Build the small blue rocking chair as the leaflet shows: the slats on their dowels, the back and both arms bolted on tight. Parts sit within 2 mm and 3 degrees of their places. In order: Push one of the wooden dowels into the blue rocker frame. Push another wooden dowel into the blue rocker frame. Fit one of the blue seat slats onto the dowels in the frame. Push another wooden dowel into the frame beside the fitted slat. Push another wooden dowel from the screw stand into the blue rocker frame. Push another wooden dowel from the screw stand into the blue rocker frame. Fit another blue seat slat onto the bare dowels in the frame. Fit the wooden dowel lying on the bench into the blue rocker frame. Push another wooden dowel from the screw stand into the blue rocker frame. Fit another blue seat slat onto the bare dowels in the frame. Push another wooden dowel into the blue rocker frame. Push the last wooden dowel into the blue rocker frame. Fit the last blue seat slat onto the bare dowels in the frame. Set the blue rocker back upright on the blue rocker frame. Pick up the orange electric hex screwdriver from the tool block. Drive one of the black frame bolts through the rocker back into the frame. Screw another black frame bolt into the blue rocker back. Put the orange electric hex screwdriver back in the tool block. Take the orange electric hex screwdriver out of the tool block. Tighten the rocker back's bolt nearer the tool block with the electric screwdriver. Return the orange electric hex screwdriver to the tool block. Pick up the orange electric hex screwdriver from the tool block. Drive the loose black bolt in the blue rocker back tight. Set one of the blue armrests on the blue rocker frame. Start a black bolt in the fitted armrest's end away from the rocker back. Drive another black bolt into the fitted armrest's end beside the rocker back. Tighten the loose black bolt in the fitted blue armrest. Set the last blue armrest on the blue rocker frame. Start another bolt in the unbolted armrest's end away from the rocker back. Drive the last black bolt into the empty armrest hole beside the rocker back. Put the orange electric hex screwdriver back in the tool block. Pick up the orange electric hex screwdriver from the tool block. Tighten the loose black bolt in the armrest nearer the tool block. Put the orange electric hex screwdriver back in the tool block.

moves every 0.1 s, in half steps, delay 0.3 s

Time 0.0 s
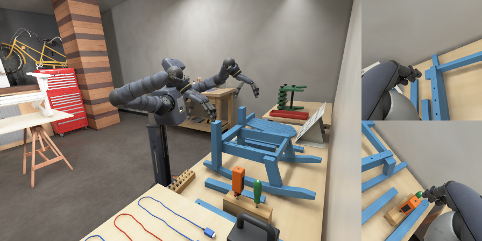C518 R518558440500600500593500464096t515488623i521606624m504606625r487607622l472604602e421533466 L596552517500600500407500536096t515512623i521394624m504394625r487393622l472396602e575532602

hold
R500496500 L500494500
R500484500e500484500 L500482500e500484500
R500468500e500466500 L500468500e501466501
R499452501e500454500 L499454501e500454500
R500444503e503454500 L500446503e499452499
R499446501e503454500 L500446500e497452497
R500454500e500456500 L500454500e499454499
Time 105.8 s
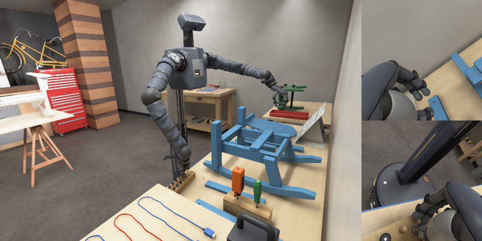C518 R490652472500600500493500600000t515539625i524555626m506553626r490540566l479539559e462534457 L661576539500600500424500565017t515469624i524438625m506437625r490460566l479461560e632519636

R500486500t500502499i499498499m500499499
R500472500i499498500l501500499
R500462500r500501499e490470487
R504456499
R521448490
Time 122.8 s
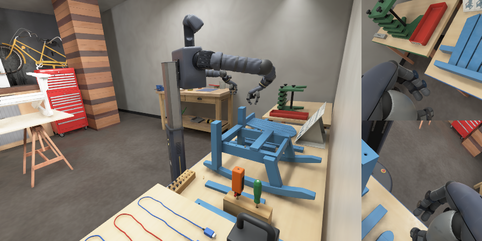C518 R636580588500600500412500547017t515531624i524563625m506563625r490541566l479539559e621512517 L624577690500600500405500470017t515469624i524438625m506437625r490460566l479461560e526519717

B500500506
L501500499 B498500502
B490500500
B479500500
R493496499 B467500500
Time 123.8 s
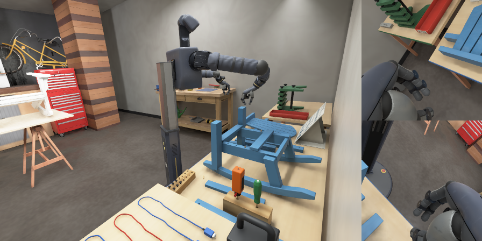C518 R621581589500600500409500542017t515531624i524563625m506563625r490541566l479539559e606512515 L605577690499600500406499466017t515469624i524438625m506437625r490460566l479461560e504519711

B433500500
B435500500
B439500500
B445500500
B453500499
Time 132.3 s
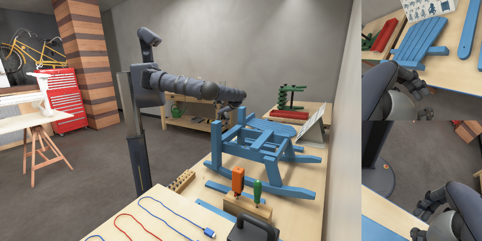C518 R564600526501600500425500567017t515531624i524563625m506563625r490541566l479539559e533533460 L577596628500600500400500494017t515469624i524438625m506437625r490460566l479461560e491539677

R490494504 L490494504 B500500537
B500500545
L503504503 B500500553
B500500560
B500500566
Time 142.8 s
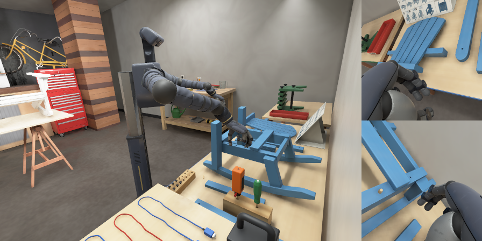C518 R567602453500600499594500467063t515507624i524586626m506585625r490541566l479539559e483523417 L580596626500600500400500495017t515469624i524438625m506437625r490460566l479461560e493539676

R500524483499538499500
R499530484500538500500
R501530484500538500500
R501530487500538500500
R499532487499538501500
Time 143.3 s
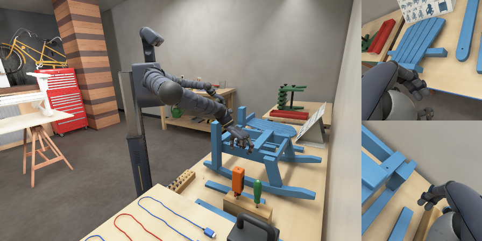C518 R567607448500600499577499436063t515507624i524586626m506585625r490541566l479539559e489526419 L580597626500600500400500495017t515469624i524438625m506437625r490460566l479461560e493539676

R500532486499538501500
R500532486500538500500
R500532486500538500500
R499532487500538500500e533516521
R500532486499538499500
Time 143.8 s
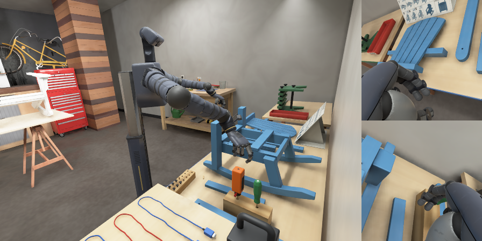C518 R567616444500600499549500413063t515507624i524586626m506585625r490541566l479539559e497532423 L580597626500600500400500495017t515469624i524438625m506437625r490460566l479461560e493539676

R501530487499538499500
R500532486500540500500
R500532486500540500500
R500532486500538500500
R499532487500538500500
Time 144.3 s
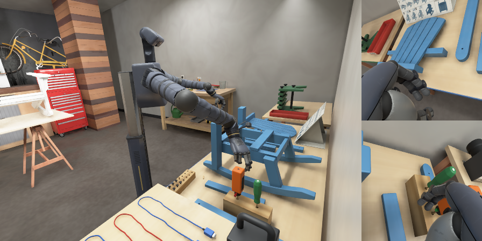C518 R567625441500600499516499401063t515507624i524586626m506585625r490541566l479539559e504537429 L580597626500600500400500495017t515469624i524438625m506437625r490460566l479461560e493539676

R500532486500538500500
R500532486499538501500
R501530487500538500500
R500532489500538500500
R500532486500538500500
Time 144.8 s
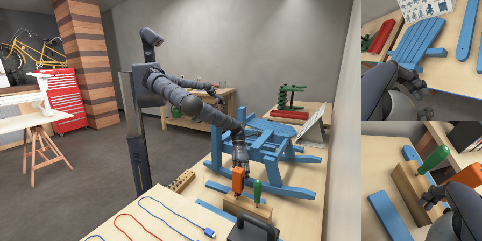C518 R567633437500600500480499402063t515507624i524586626m506585625r490541566l479539559e509544436 L580597626500600500400500495017t515469624i524438625m506437625r490460566l479461560e493539676

R500530486500536500500
R500524489500530500500
R500518492499524499500
R499510496
R499504499500504500500
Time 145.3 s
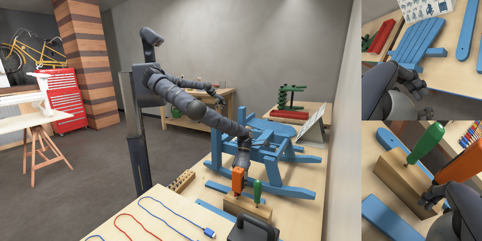C518 R567642433499600500448499414063t515507624i524586626m506585625r490541566l479539559e514551444 L580597626500600500400500495017t515469624i524438625m506437625r490460566l479461560e493539676

hold
hold
R482514513t500501500m500499500e497498494
R462528527t500502500i500499500r500500499l500500499
R449538537t501500500i500501500r500499500l501500500
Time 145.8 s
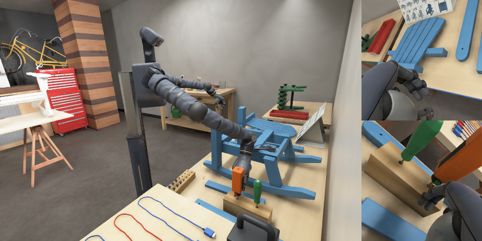C518 R567643432499600500441499419063t515507624i524586626m506585625r490541566l479539559e515553446 L580597626500600500400500495017t515469624i524438625m506437625r490460566l479461560e493539676

R449540537t500502500i500499500m500499500r500500499l500500499
R465540527t500501500i500499500r500500501l500500501
R482536513
R494530506
R499526501
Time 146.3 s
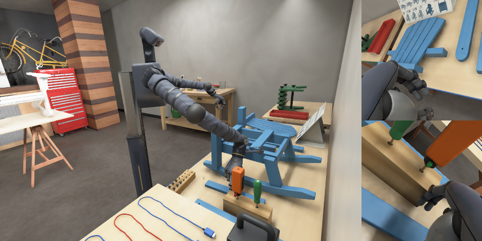C518 R556652440500600499441499419062t515509624i524586626m506584626r490540565l479539559e511556444 L580596626500600500400500495017t515469624i524438625m506437625r490460566l479461560e493539676

R500526500
R500524500
R500514500
hold
hold
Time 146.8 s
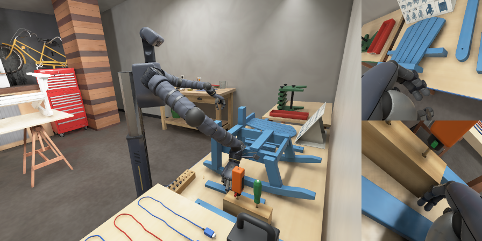C518 R555660441499600500441499419061t515509624i524585626m506584626r490540566l478539560e512560449 L580597626500600500400500495017t515469624i524438625m506437625r490460566l479461560e493539676

Rt500504500i500496500m500496500
Ri500495500m500495500
Rt500504500m500495500
Rt500504500i500495500m500495500
Rt500504500i500495500m500495500
Rt500504500i500495500m500494500
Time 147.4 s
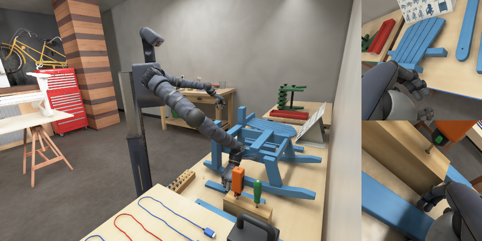C518 R555661441499600500441499419054t515512624i524581626m506580626r490540566l478539560e512561449 L580597626500600500400500495017t515469624i524438625m506437625r490460566l479461560e493539676

Rt500504500i500495500m500494500
Rt500499500i500494500m500499500
hold
Rt500506499i500498499m500497498r500500499l501500499
Rt501516498i499496499m500492498r500500497l501500498
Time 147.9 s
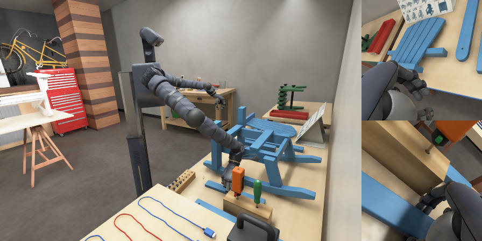C518 R555661441499600500441499419044t515516625i524574626m506574626r490540566l478539560e512561449 L580597626500600500400500495017t515469624i524438625m506437625r490460566l479461560e493539676

Rt502524495i499492498m500489497l501500497
Rt502524495i499490498r500500497
Ri499489498m500488497r500500497l501500497
Rr500500497
Rr500500497l500500498
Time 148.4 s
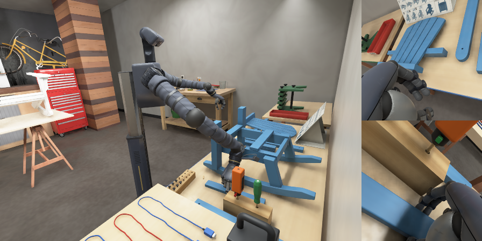C518 R555661441499600500441499419041t515517624i524573625m506573625r490540564l479539558e512561449 L580597626500600500400500495017t515469624i524438625m506437625r490460566l479461560e493539676

Rr500500497l500500498
R500496500
R500474500r500501497l500501498
R500446500
R504418504
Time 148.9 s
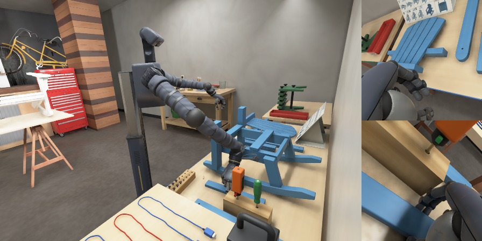C518 R555661441499600500441499419041t515517624i524573625m507573625r490540560l479539554e512561449 L580597626500600500400500495017t515469624i524438625m506437625r490460566l479461560e493539676

R510400507m499488496r499501499l500501499e496444456
R513390510e501442462
R513388510
R514388511r500501499l500501499
R514388511
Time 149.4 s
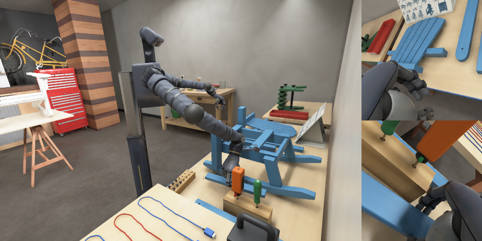C518 R556642442500600499441499419041t515517624i524573625m506573626r490541557l479541552e510549438 L580596626500600500400500495017t515469624i524438625m506437625r490460566l479461560e493539676

R514388511
R514388511500498500500
R516388513500494500500e501458487
R517392514499486501500e506456492
R521402516499476501500e506460494
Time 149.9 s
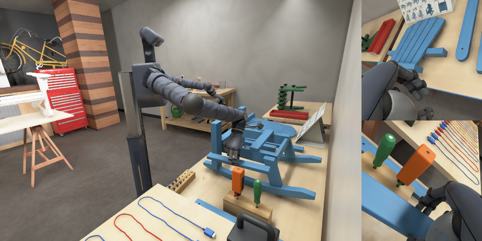C518 R560613445500600500442500419041t515517624i524573625m506573625r490542556l478542551e508537432 L580597626500600500400500495017t515469624i524438625m506437625r490460566l479461560e493539676

R523418517500468500500e508458497
R521440516500464500500e506464497
R518460516500462500500
R517474514501462501500
R517480514501462501500
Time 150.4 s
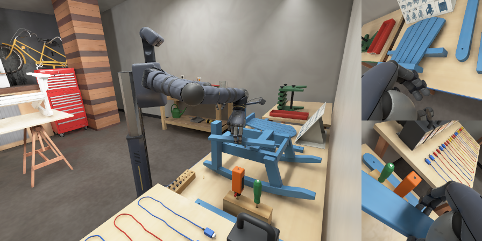C518 R565587449500600499459499409041t515517624i524573625m506573625r490542556l478542551e510526430 L580597626500600500400500495017t515469624i524438625m506437625r490460566l479461560e493539676

R516482513500462500500
R516482513499462499500
R516482513500462500500
R516482513500462500500
R517482514501462499500
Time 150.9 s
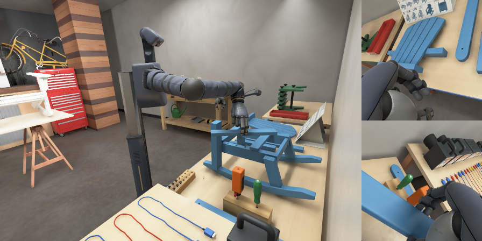C518 R570581452499600499493499400041t515517624i524573625m506573625r490542556l478542551e509524429 L580597626500600500400500495017t515469624i524438625m506437625r490460566l479461560e493539676

R516482513501462499500
R516482513500462500500t500523495r500501500e487486490
R516482513500462500500e489486492
R516482513500462500500e489488492
R516482513500462500500e490490493
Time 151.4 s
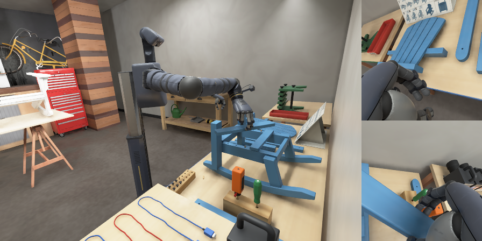C518 R574577455500600499528499404041t515517624i524573625m506573625r490542556l478542551e506521427 L580597626500600500400500495017t515469624i524438625m506437625r490460566l479461560e493539676

R516482513500462500500
R516482513501462499500
R516482513501462499500
R516480513500464500500
R516480513500464500500
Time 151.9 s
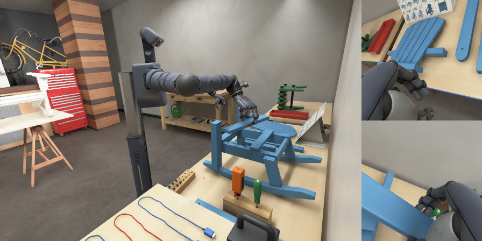C518 R579572459500600499559499420041t515517624i524573625m506573625r490543556l478542551e503519425 L580597626500600500400500495017t515469624i524438625m506437625r490460566l479461560e493540676

R517482511501462499500
R517482511501462499500
R516482513500462500500
R514482514500462500500
R516482513500462500500
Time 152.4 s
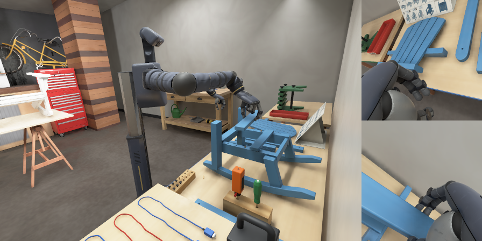C518 R583568462500600500583500445041t515517624i524573625m506573625r490543556l478542551e500518423 L580597626500600500400500495017t515469624i524438625m506437625r490460566l479461560e493540676

R516482513500462500500
R516480513500462500500
R516480513501462499500
R517480511501462499500e501490499
R516482513500462500500t502522496
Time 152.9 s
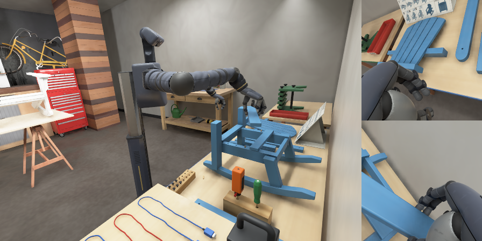C518 R588563466500600499597500477041t515517624i524573625m506573625r490543556l478542551e499517423 L580597626500600500400500495017t515469624i524438625m506437625r490460566l479461560e493540676

R517482514500462500500
R516482513500462500500
R516482513500464500500
R513486510500470500500
R508488508500476500500
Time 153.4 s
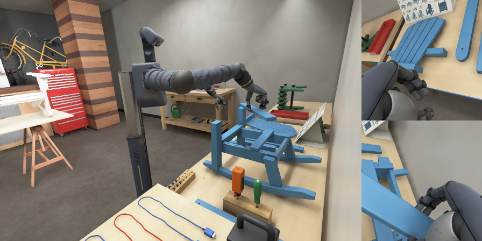C518 R592559469500600500599500512041t515517624i524573625m506573625r490543556l478542551e500516423 L580597626500600500400500495017t515469624i524438625m506437625r490460566l479461560e493539676

R504492504501486499500
hold
R499500499500500500500
hold
hold
